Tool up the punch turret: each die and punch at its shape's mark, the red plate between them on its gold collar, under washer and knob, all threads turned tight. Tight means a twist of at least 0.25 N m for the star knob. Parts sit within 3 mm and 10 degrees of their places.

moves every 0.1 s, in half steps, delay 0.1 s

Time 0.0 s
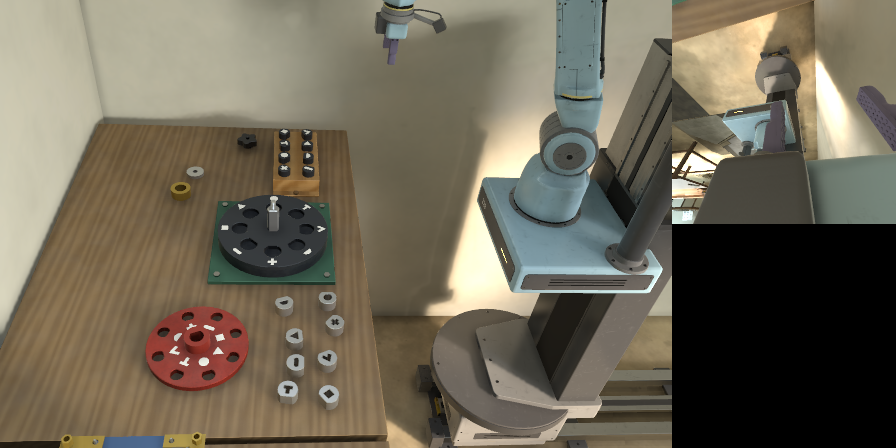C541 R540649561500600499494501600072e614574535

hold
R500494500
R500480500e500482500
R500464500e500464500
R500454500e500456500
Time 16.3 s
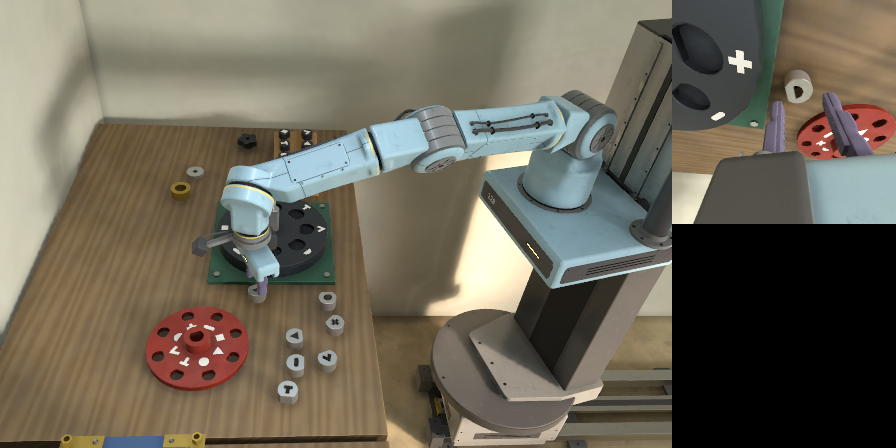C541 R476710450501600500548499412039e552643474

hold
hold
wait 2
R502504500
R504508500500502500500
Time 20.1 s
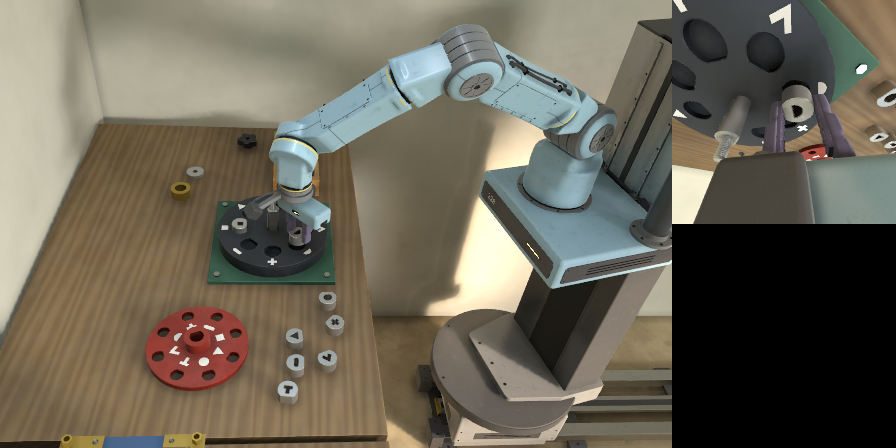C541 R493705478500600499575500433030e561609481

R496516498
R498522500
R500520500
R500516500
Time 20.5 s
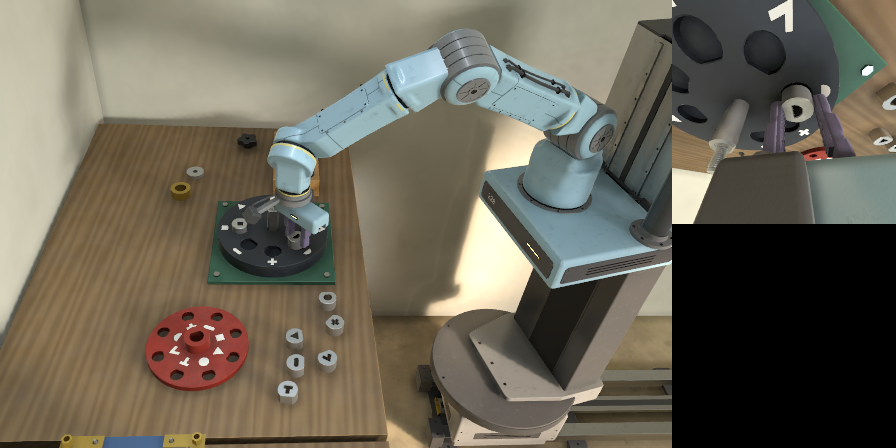C541 R492708477500600499575499433030e560612481

hold
R500502500
hold
hold
R500502500500500500510
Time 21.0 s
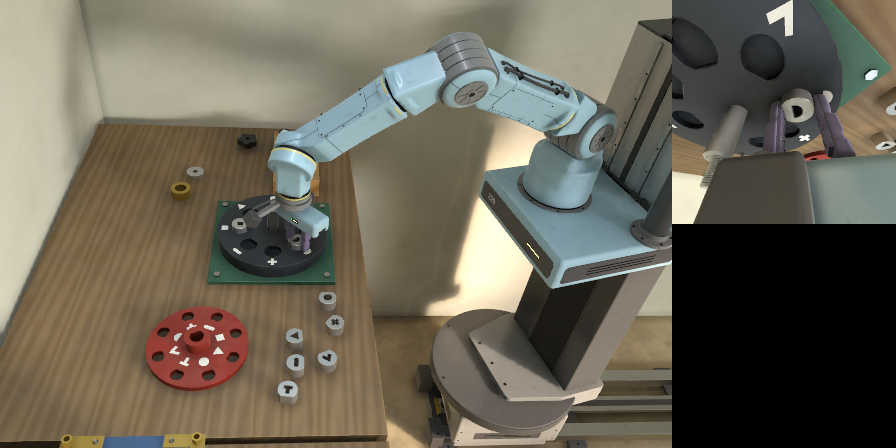C541 R492710477500600499575499433030e560612481

R500502500500500500506
hold
hold
R498492500
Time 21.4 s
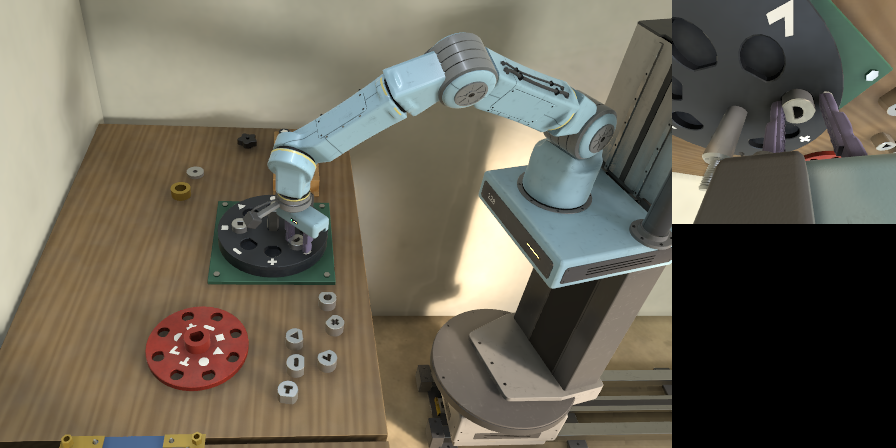C541 R492710477500600499575499433036e560613481

R498480500
R502468490500494500506
R507462470500484500500
R512470438500470500500
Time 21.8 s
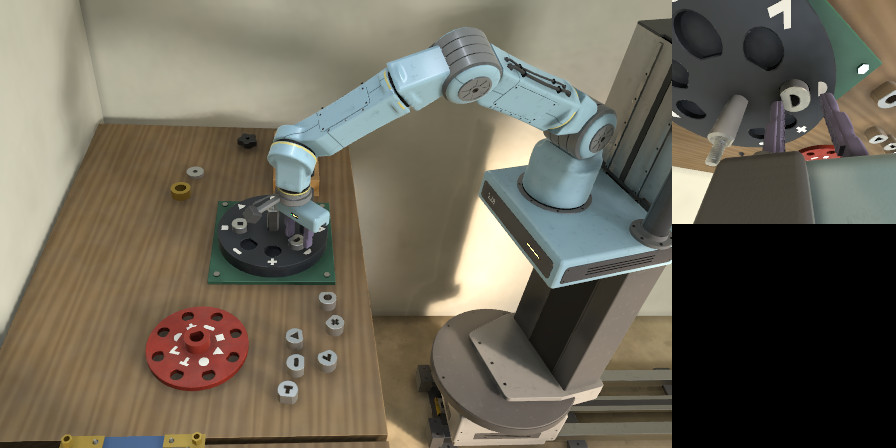C541 R493704474500600499578499438042e562609480

R519486403500452500500e517498473
R526498381500442500500e515508465
R528502375500438500500
R528502371500436500500
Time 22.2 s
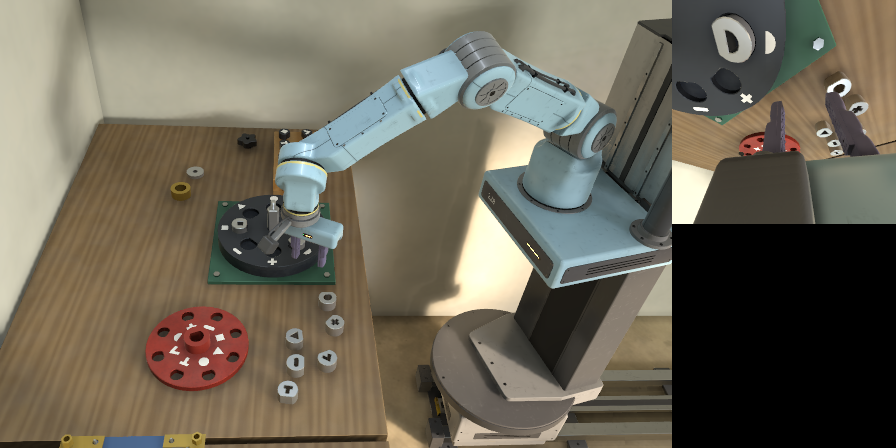C541 R498702451500600499597500474042e566611473

R528502369500434500500
R530504371500434500500
R528506373500436500500
R526514383500442500500
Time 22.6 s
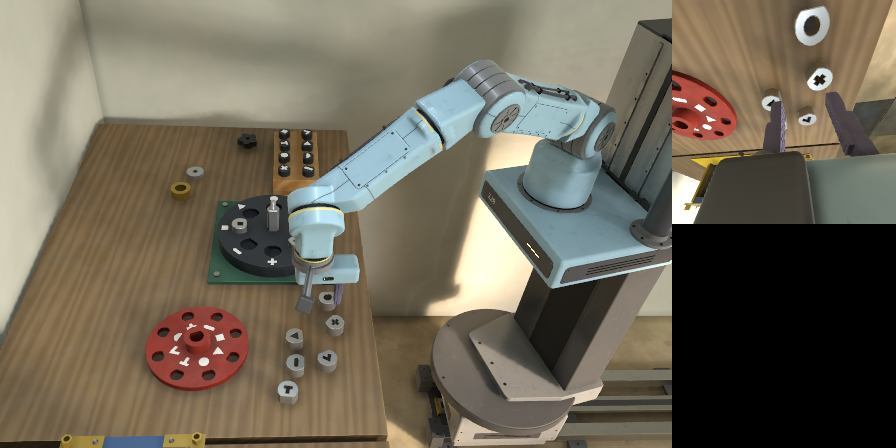C541 R504702422500600499597500524042e568620462

R521524403500452500500
R514528434500466500500
R507530466500484500500
R504526488498494500500
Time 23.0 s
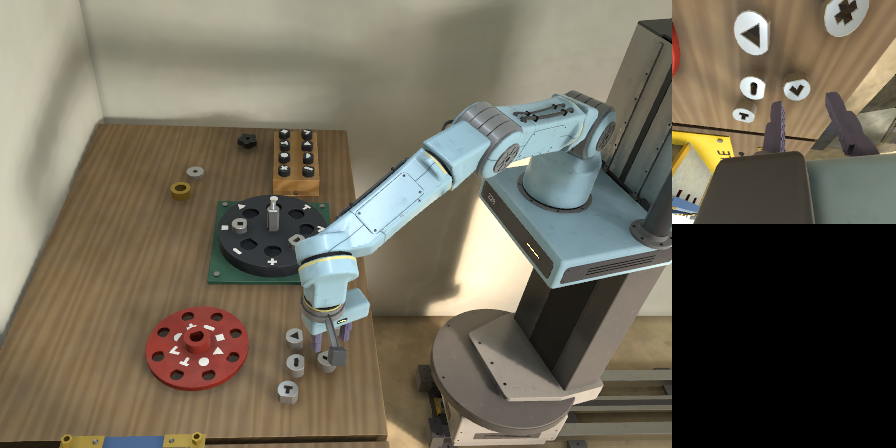C541 R508708407500600500588500548042e569632456

R500516496
R498506500
hold
hold
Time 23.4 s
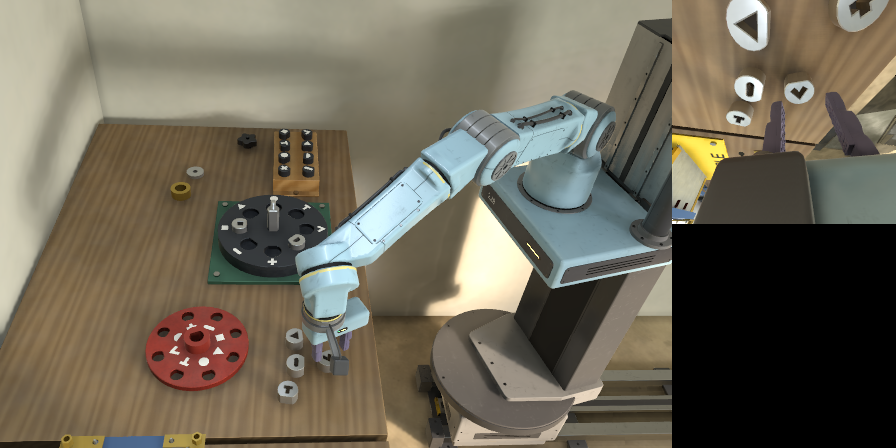C541 R508710407500600499587500549042e568633456

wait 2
R498502502500502500500
R498506502
R498514502500502500500
R498518502500502500500
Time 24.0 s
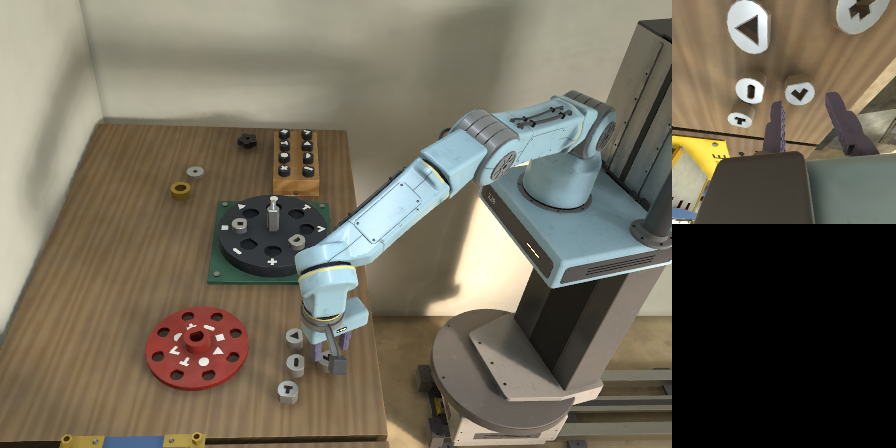C541 R507711407500600499588500548042e568634456

R500520502
R500520500
R502516500
R502508500500500500460
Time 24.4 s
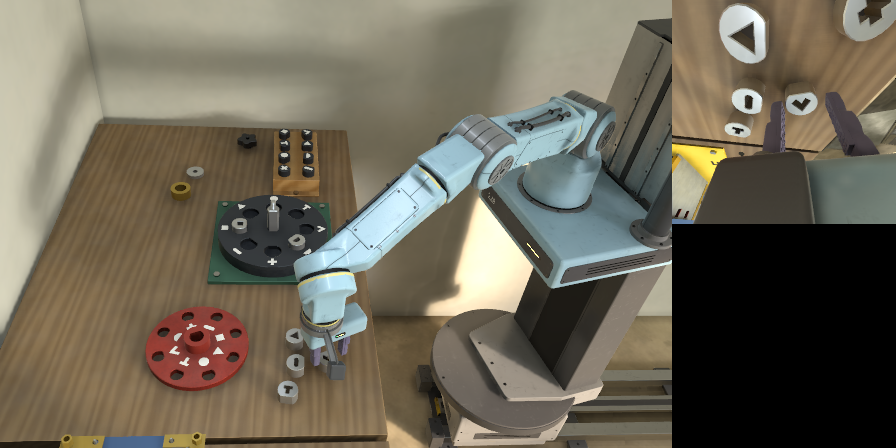C541 R507715407500600499588500547042e567636455

R502502500500502500460
R500500500500500500460
R500500502500500500465
hold
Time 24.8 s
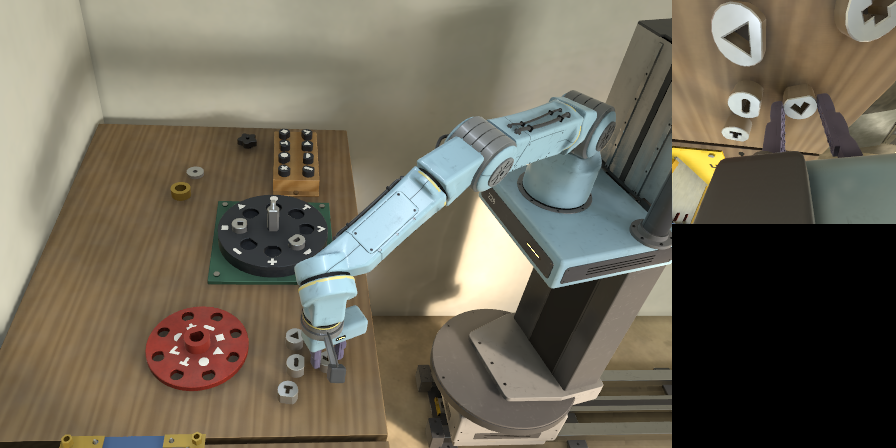C541 R508716407500600499588500547033e568636455

R500500500
R500498500
R500488502
R498472510500496500500
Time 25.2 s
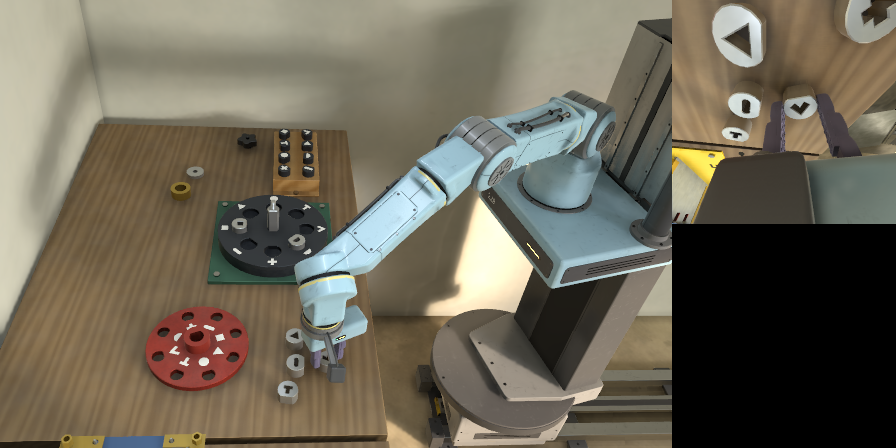C541 R508716408500600499589500546033e568635455

R495442536500484500500
R494418564500470500500
R491426598500458500500
R488452620502448498500
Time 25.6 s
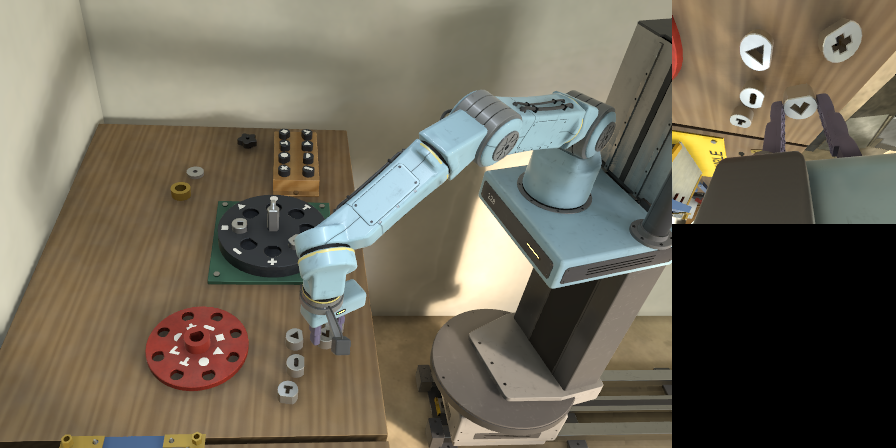C541 R506702418500600498580501560033e568617464

R487478635502442498500
R487492635500442498500
R487498637500442500500
R487500635502442500500
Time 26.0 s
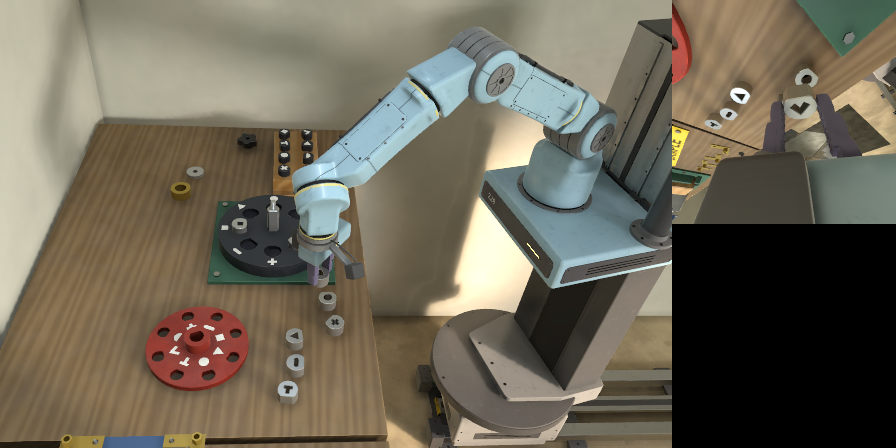C541 R503698447500600499548501588033e564604483

R488500632502440500500e479470597
R486502629500442498500
R488508608500454498500
R493516576500466500500
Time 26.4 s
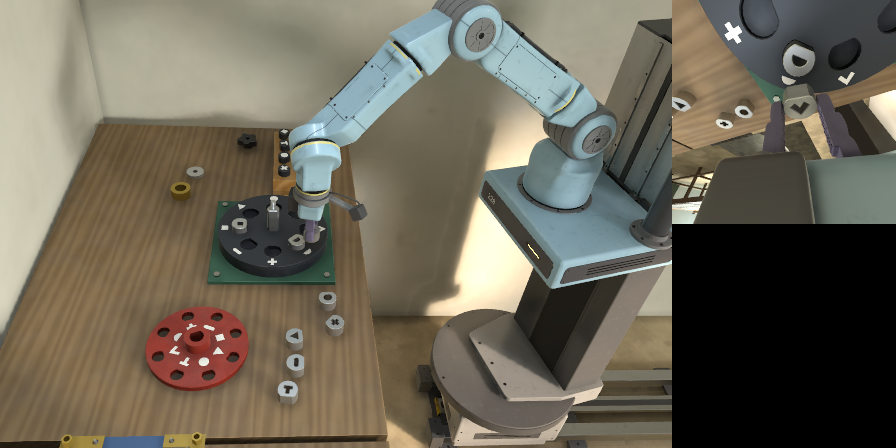C541 R500699476501600499507501600033e560599503

R497524538500482500500
R499526516500494500500
R500520502
R500510500
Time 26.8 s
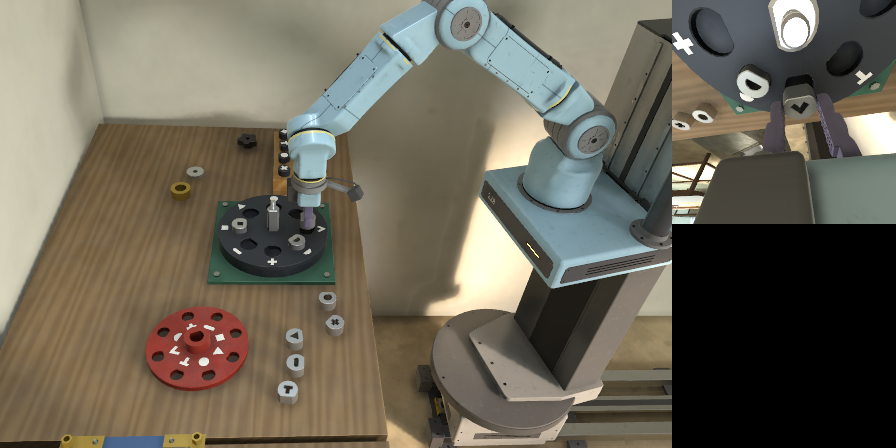C541 R499704483501600499494501600033e558601507

hold
hold
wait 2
R498502502
R498506504
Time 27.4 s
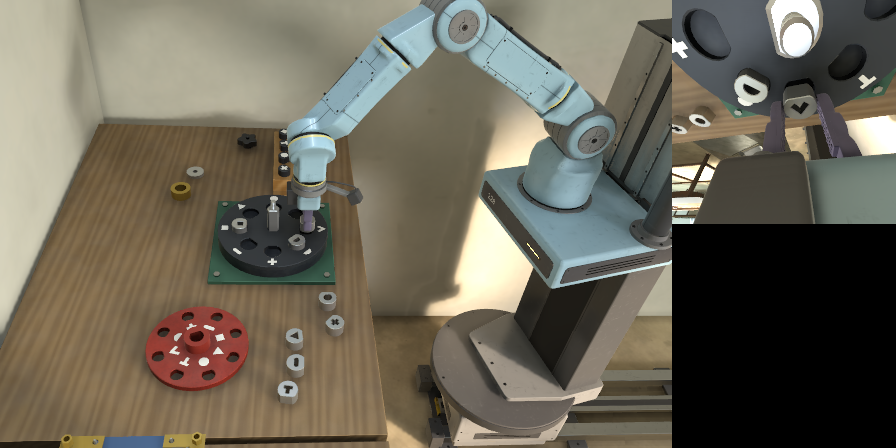C541 R499705483501600499495501600033e557601507

R498512504
R500516500
R500514500
R500510500
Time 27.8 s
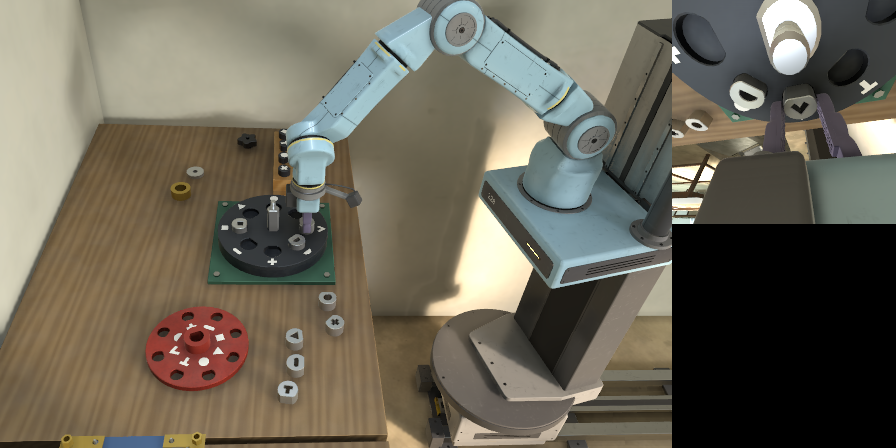C541 R499708484501600499495501600033e556603506

R500506500
hold
hold
R500502500500502500510
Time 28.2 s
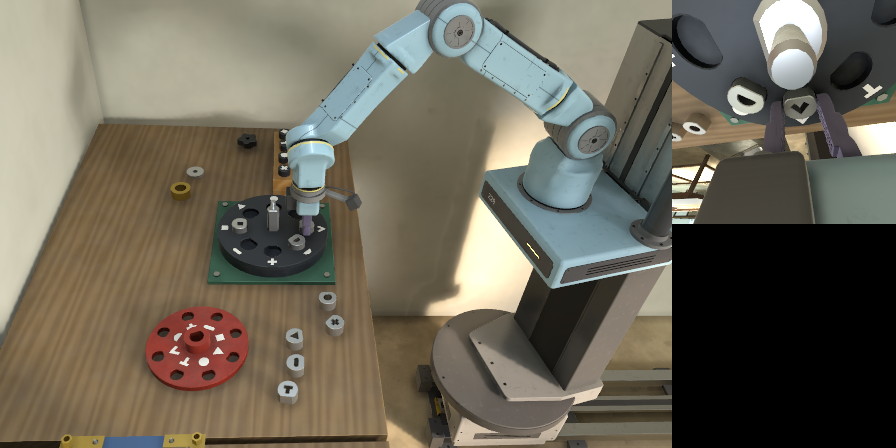C541 R499709484501600499495501600033e556603506

R500502500500502500506
hold
hold
R500492498
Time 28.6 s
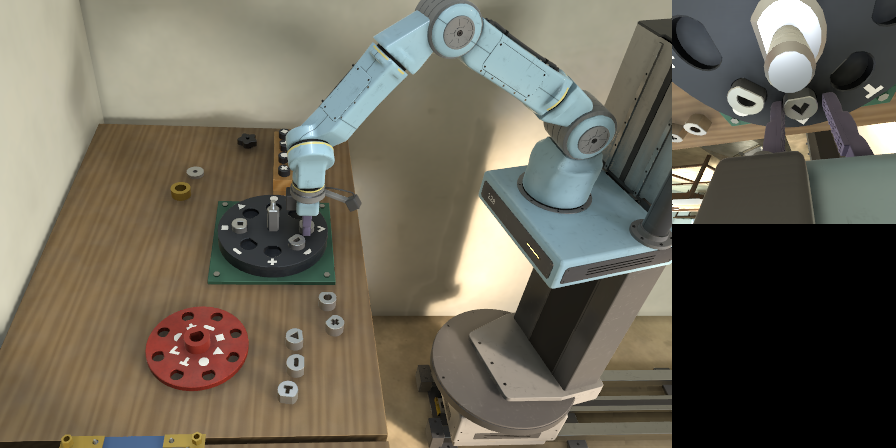C541 R499709484501600499495501600039e556603506

R500480496500498500500
R501468482500488500500
R501462462500470500500
R502470428500446500500
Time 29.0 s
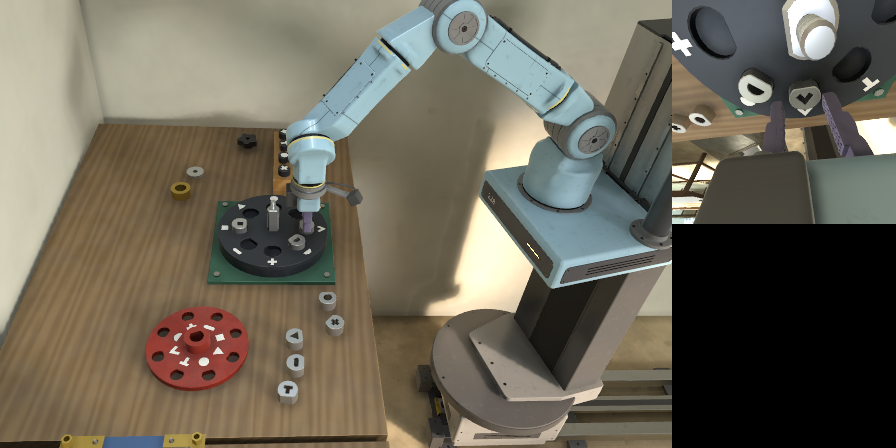C541 R499703479501600499485501599039e558601505

R502488394500420500500
R502500372500402500500
R501500364500396502500
R504502366500398502500
